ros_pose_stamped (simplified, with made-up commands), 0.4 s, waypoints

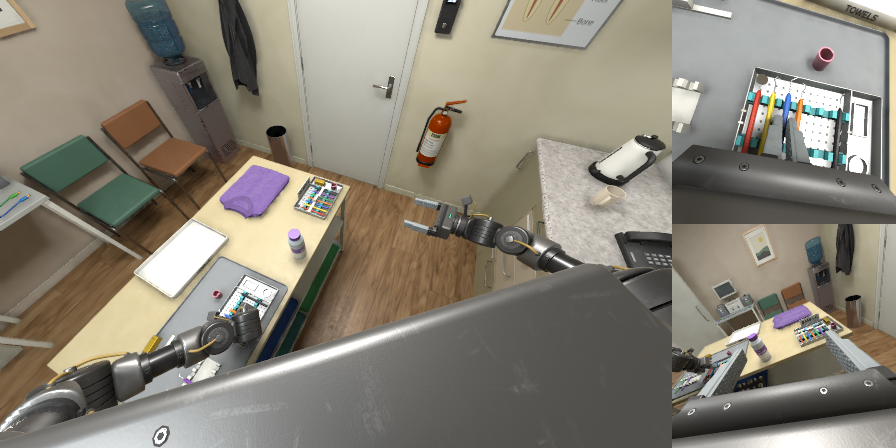R 478 -378 298, 69 71 -16, 70 -70 -15, 110. L 368 280 44, 35 45 -82, 78 -63 -1, 7. Base. Camera 119 -19 881, 54 -15 -83, -26 -96 0
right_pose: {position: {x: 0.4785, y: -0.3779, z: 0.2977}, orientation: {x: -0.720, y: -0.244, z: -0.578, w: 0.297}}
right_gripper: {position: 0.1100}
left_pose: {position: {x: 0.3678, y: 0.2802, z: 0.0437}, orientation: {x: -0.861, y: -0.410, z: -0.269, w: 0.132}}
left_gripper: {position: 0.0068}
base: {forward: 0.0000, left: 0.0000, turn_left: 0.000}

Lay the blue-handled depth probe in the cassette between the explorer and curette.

right_pose: {position: {x: 0.4785, y: -0.3776, z: 0.2978}, orientation: {x: -0.720, y: -0.245, z: -0.578, w: 0.297}}
left_pose: {position: {x: 0.3671, y: 0.2800, z: 0.0379}, orientation: {x: -0.859, y: -0.411, z: -0.276, w: 0.131}}
left_gripper: {position: 0.0000}
